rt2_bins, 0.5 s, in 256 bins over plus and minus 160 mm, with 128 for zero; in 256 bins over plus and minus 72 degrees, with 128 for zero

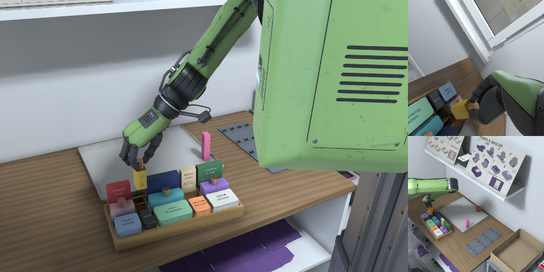R 353 -332 182, 22 -23 -95, 74 68 1, 11, tips 15 33 124, 23 60 125, 6 59 125, -10 43 56. Base. Camera 185 410 662, 2 -88 -48, -100 -4 2

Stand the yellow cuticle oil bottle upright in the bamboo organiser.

0 128 127 114 128 128 128 255 128 128 128 128 128 128 128 128 128 128 128 128 128 128 128
